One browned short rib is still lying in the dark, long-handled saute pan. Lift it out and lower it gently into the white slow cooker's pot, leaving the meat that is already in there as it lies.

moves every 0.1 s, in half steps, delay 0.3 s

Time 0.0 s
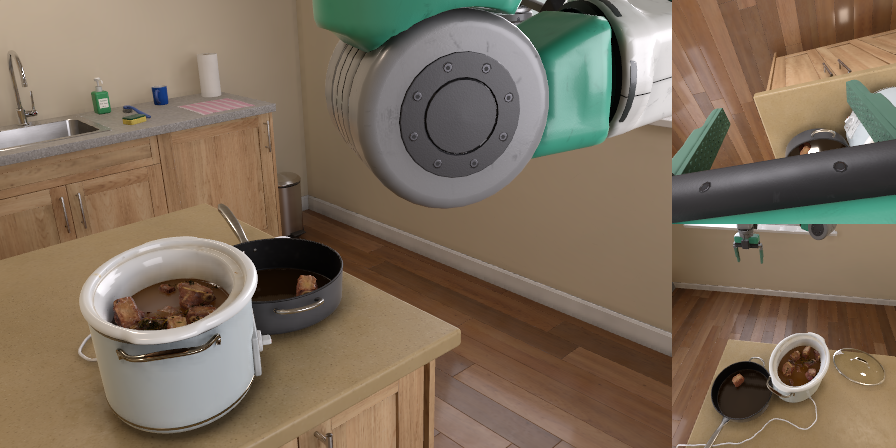C522 R551550446500600500423500437110e600509377

hold
B500497504
B500488515
B500475530
B499462544
B498452555
B496443565
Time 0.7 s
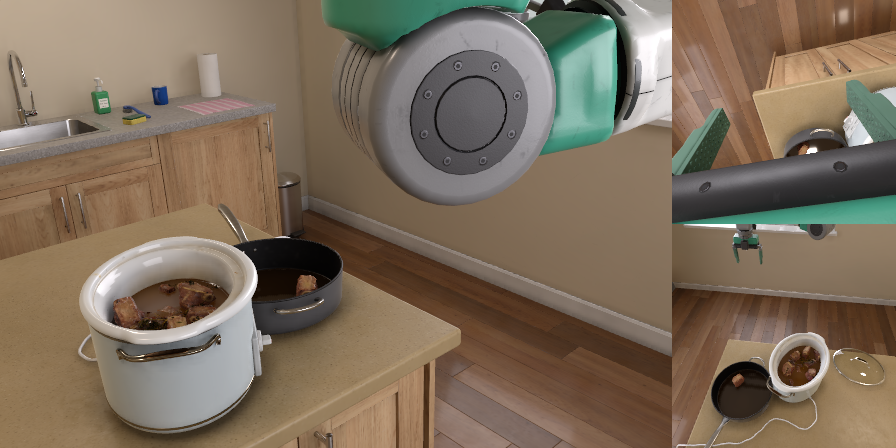C522 R551550450500600500426500433110e603509384

B492438571
B488437574
B486438574
B484443569
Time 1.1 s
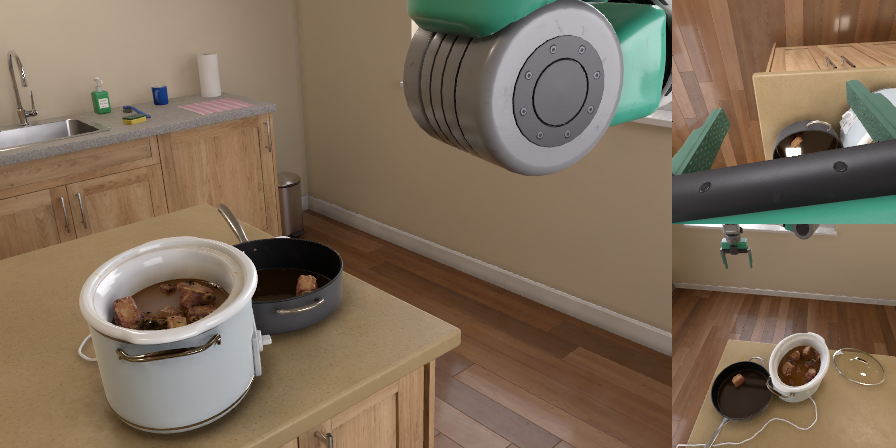C522 R550550469500600500439500421110e614509413

B482449563
B483459552
B485469541
B490480527
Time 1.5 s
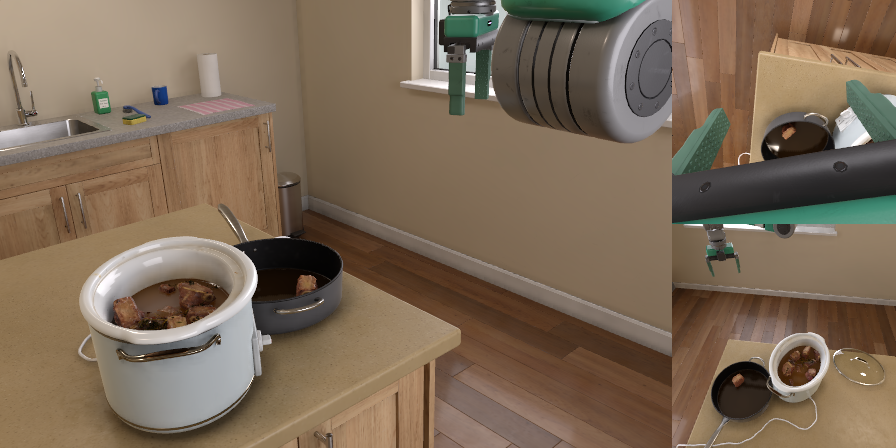C522 R549550486500600500457500410110e623509444

B496491512
hold
hold
hold
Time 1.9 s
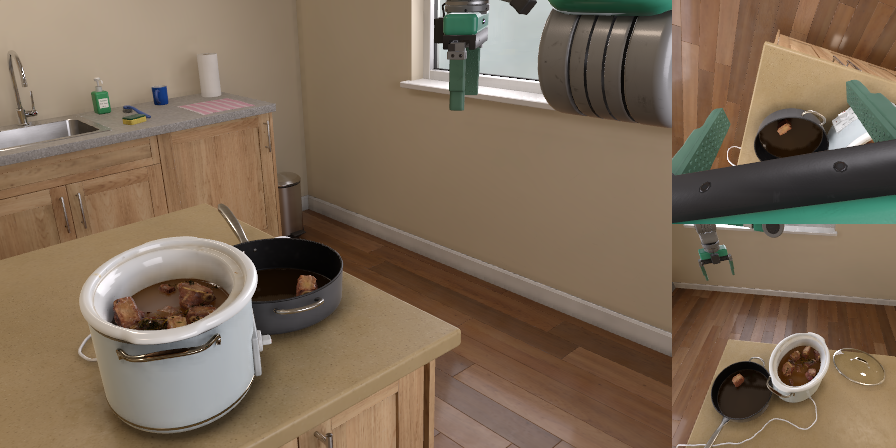C522 R548550492500600500465500406110e625509457

hold
hold
R491508505501504501496e499484499
R481520512501508501492e491472503
R463538524504516502500e474484519
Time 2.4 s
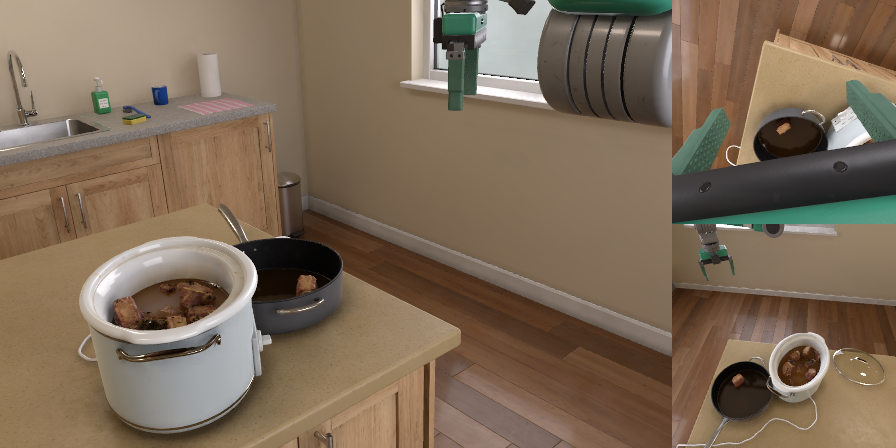C522 R548550492500600500464500407110e625509456

R445552532507524504496
R432564539508530506500
R428572543508532506496
R424576547510534505500e442534544
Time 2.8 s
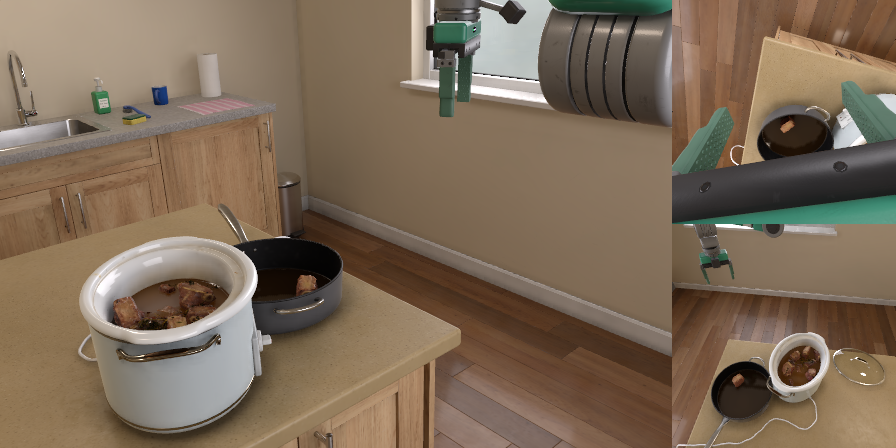C522 R543556495499600502457502410098e621507460

R424576547511534506497e441530539
R425574546511534506500
R425576546511534506496
R425576546511534506500
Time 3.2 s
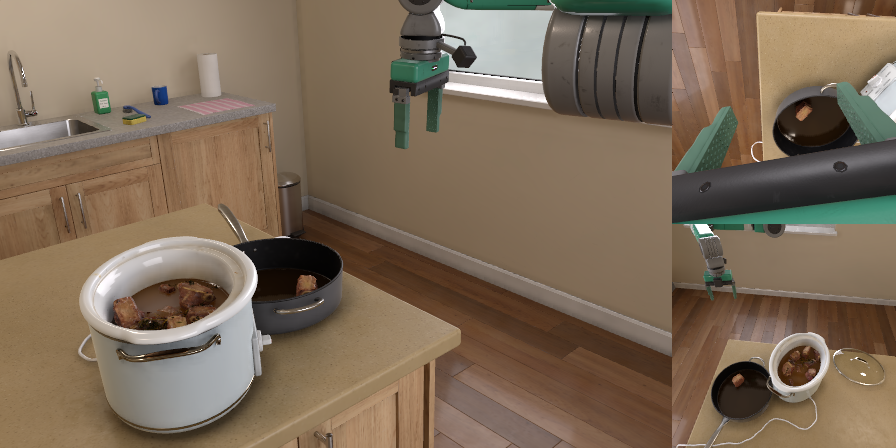C522 R528570504497600508437505422091e609514469

R428578546511534506496
R427578545510534507500e426544523
R428576546510532507496
R428578546511534506500
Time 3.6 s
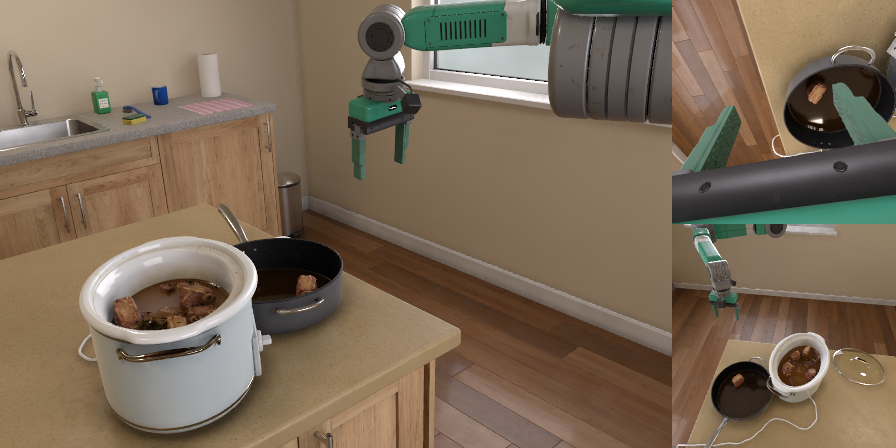C522 R513586514496599516420507440083e595523476

R428578543511534506496
R429578542511534506500
R431578543510532505497e410544497
R437576541510530505500e408540493
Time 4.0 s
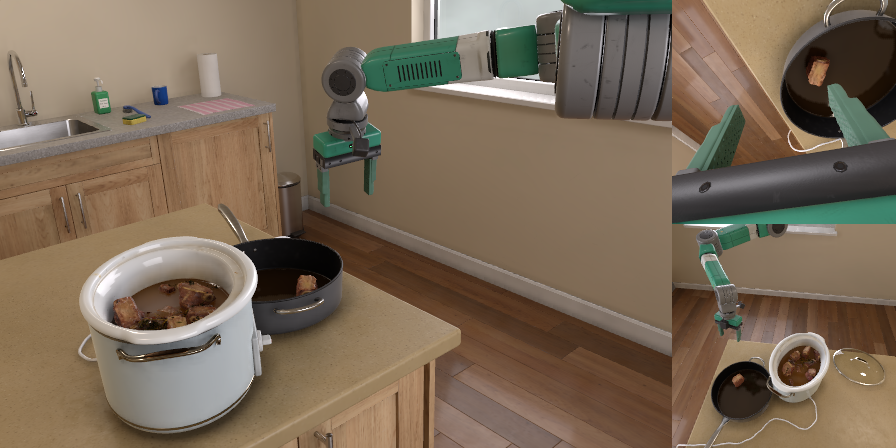C522 R499602523497597522408506461075e578533479

R445568535510528505496e415538489
R463554522507522504500e439530488
R477536513506514503500
R491518508
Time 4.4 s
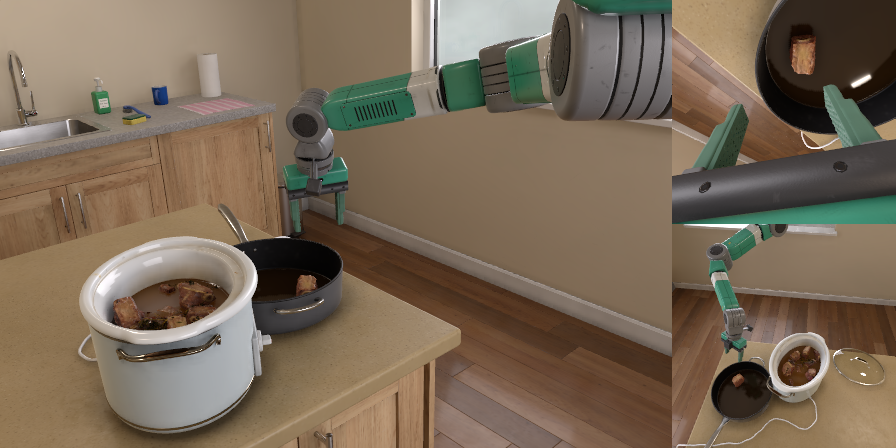C522 R485618532500596528402505483068e559542478

hold
hold
hold
R499510501
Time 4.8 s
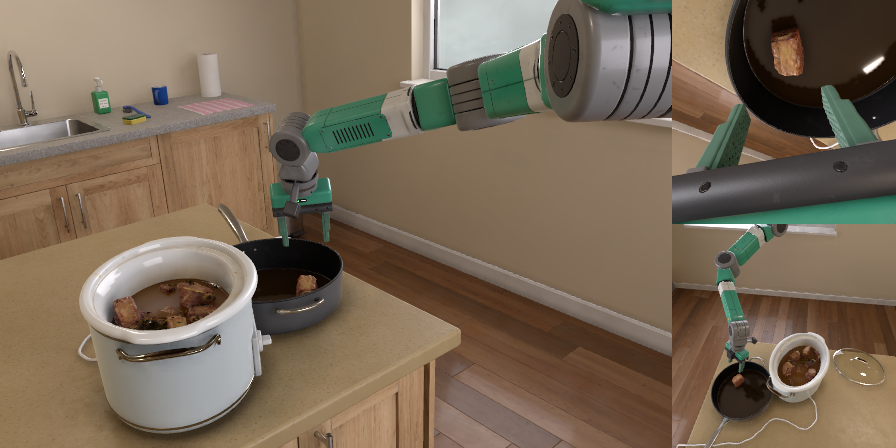C522 R481624535501595531400504491068e553544476

R497526503500500503500
R496550507
R495570513501498504500
R493588513500496506500
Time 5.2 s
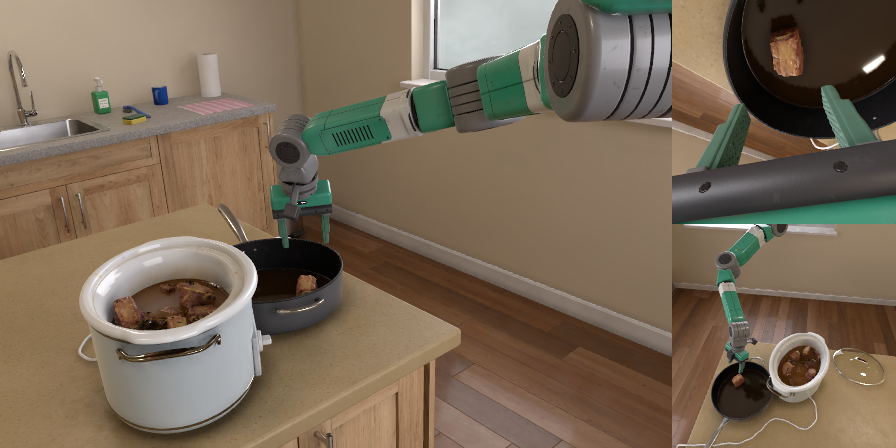C522 R481627535500595531400503491068e553546476

R495592513
R495580513
R497560511501500501500
R500542508
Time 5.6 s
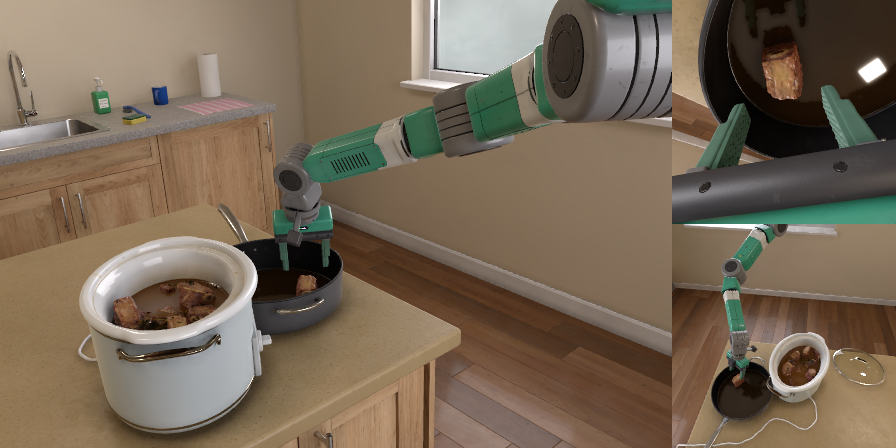C522 R480643538497595530401500490068e546555471

R498526504
R500514503
hold
hold
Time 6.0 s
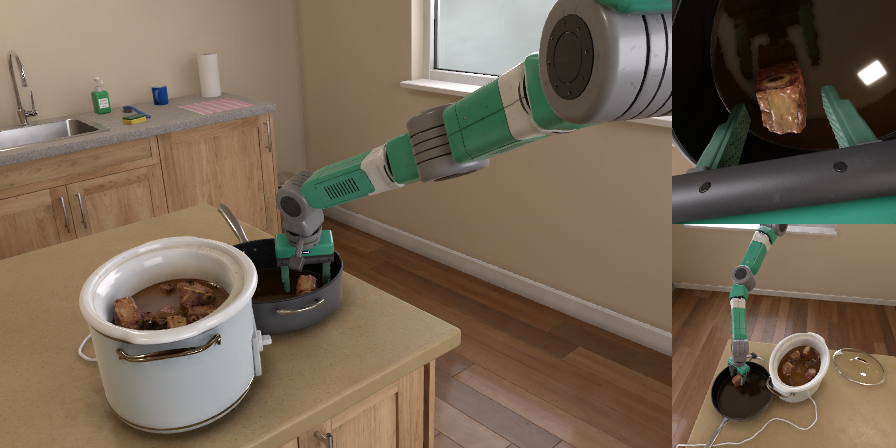C522 R480653539496595530401500490068e537560466

R500500500501500501467
hold
R500500500
hold
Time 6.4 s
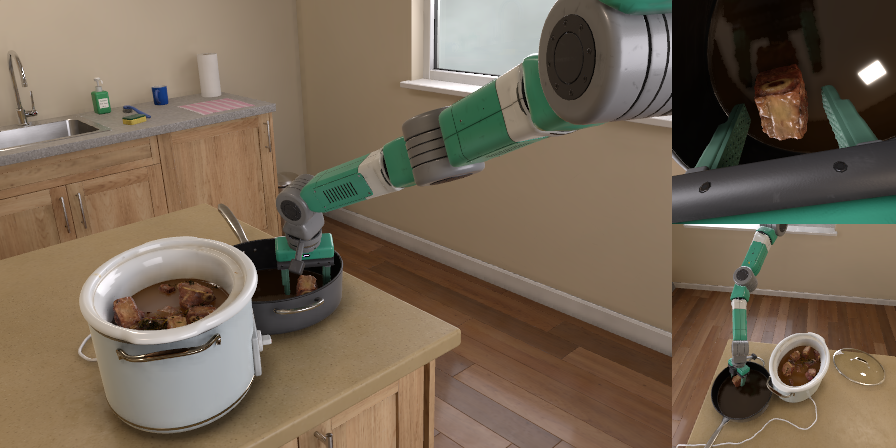C522 R479653539496595531401499490060e537561466

hold
hold
R500488500
R500470500e519480520
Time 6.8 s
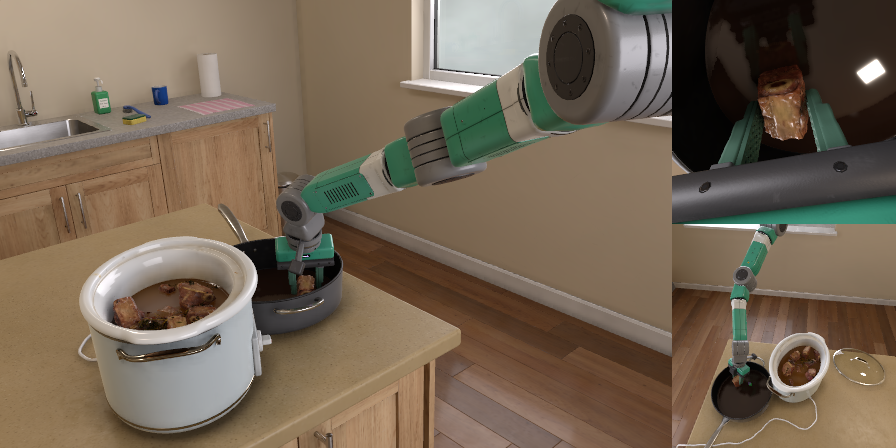C522 R479653539496595531401499490040e538561466

R497444500e536464529
R494420497
R490402493499494499500
R485392490499486499500
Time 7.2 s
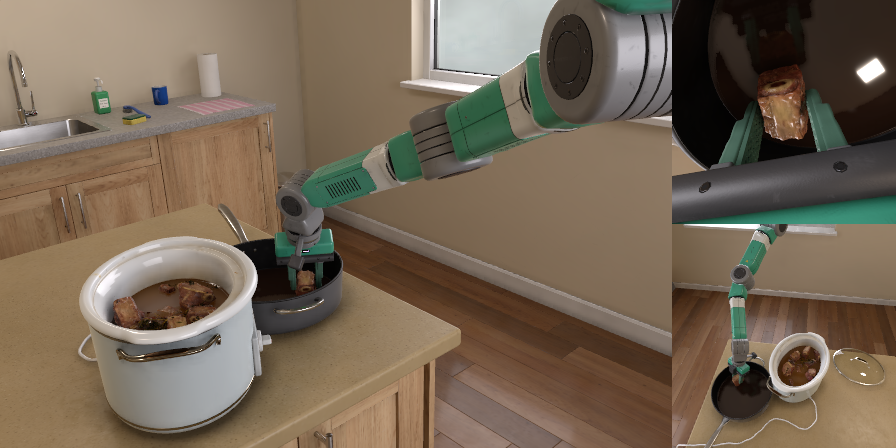C522 R479647539496595531401499490040e542557469

R481398485499474499500e537448525
R476412481500466500500e531452521
R472420479500460500500e524456516
R468426475497460500500
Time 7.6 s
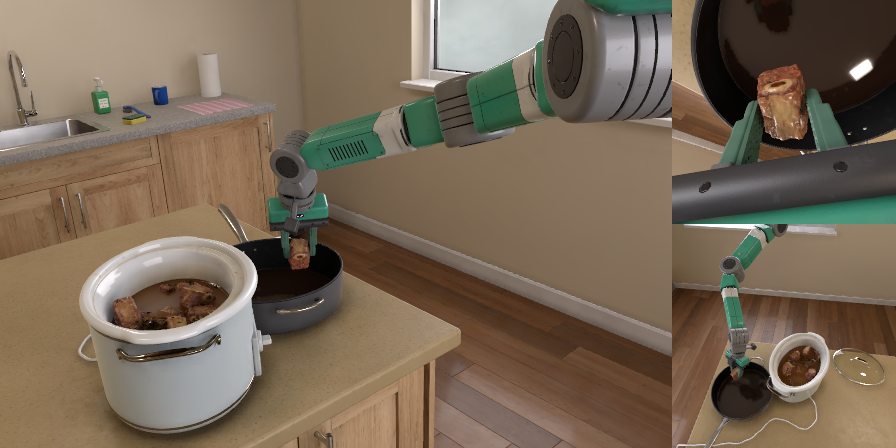C522 R476627537494595531402500480040e551547475

R463432472497460500500
R458438468500460500500
R454442463500460500500
R452448460500460500500
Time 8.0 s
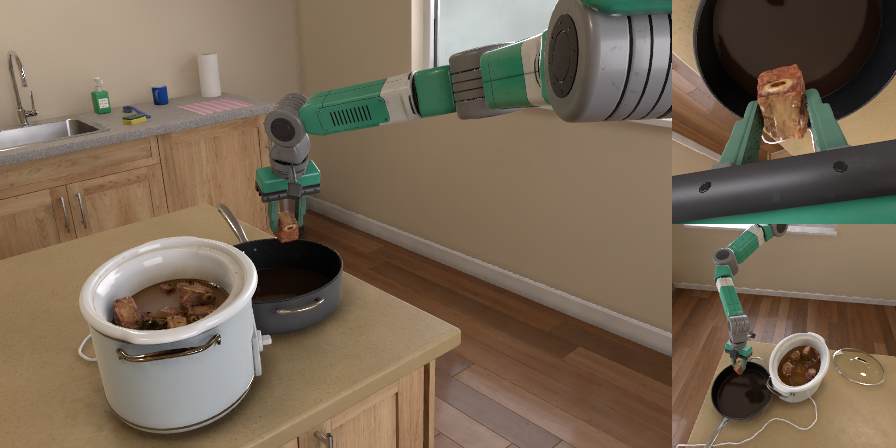C522 R470612532486595527411500454040e555539478

R446456457500462500500e479478501
R445464453499462501500e473478501
R441470452499462501500
R441476449500460500500
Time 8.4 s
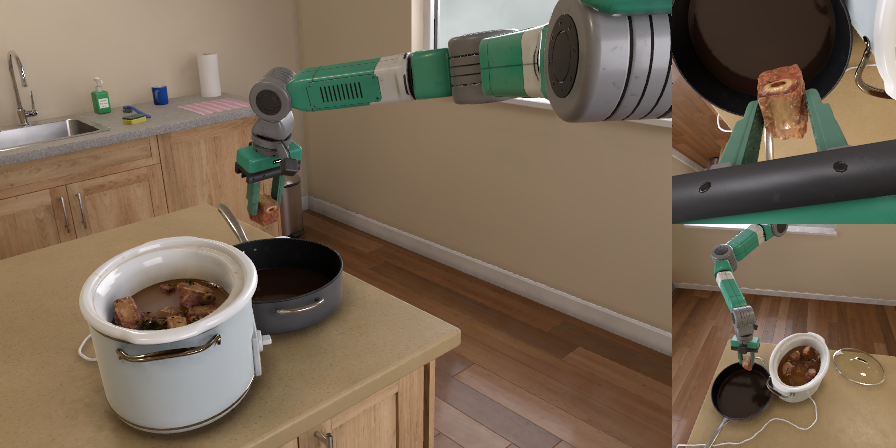C522 R460601524479595523428500431040e552534478

R439484447500460500500
R439488447500460500500
R439494447500462500500
R438500446500462500500e451500486
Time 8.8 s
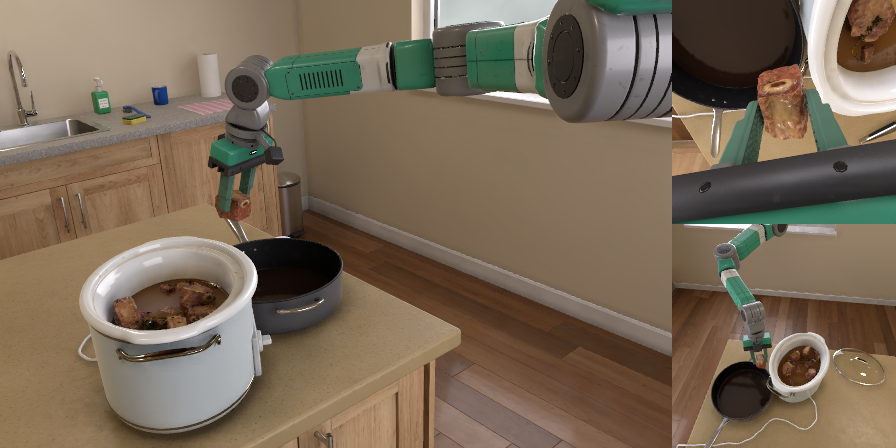C522 R448596513473595516450500413040e546532477

R439506447500462500500e447498484
R439508447500460500500
R441514446500460500500
R442520447500460500500
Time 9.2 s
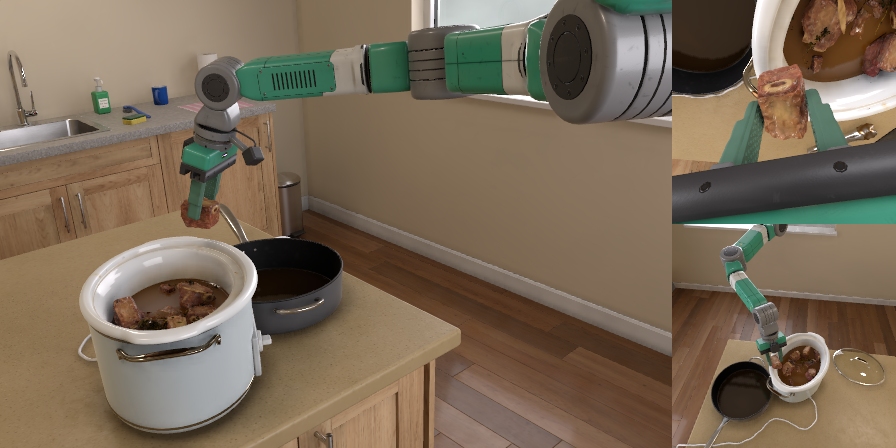C522 R435596502470595508476500403040e536533475

R443524449500462500500
R450528453500466500500
R464524468501474501500
R479518481501482501500
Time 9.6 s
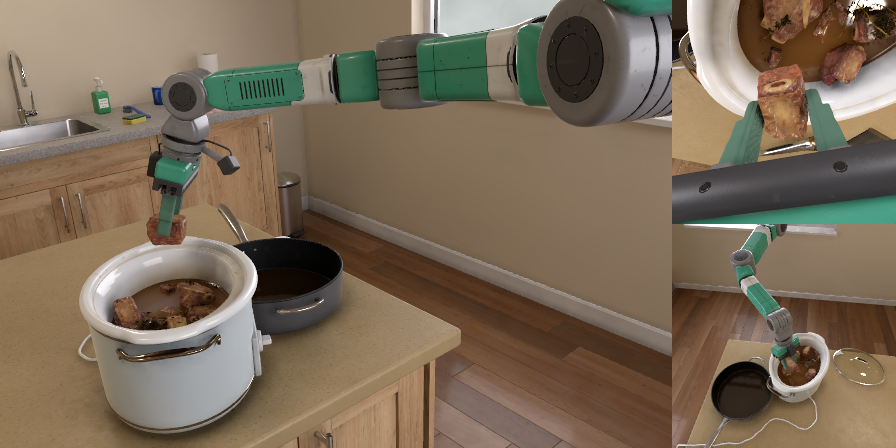C522 R423600492470595499504500400040e524536469

R492510491
R497504497
R500500500500500500500
hold
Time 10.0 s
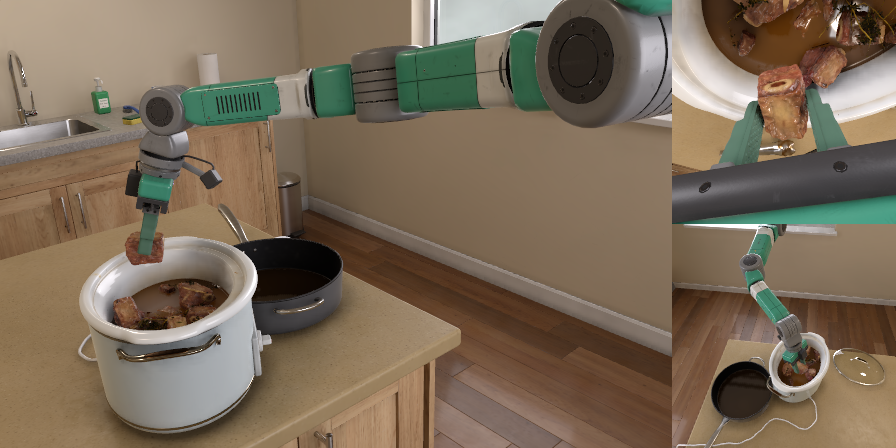C522 R418604487470595495518500402040e518538465

hold
R501510501
R501522501
R501544501497500500500e493516490
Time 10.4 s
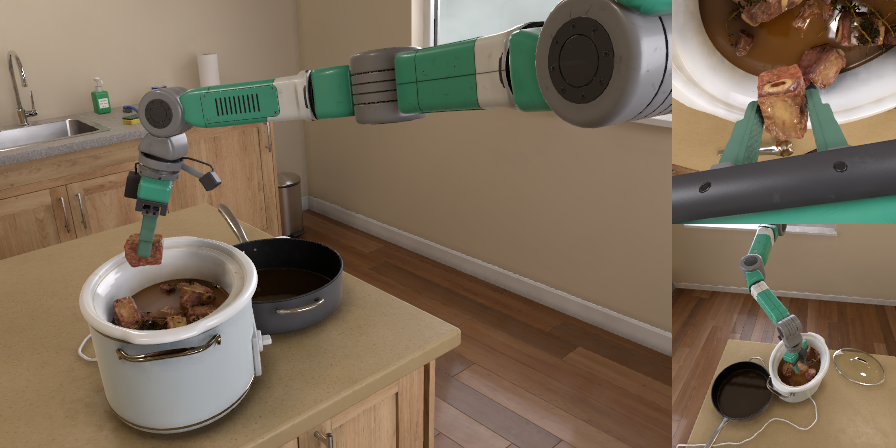C522 R418604487470595495518500402040e518538465

R501562501
R501572501
R501566499
R501548501
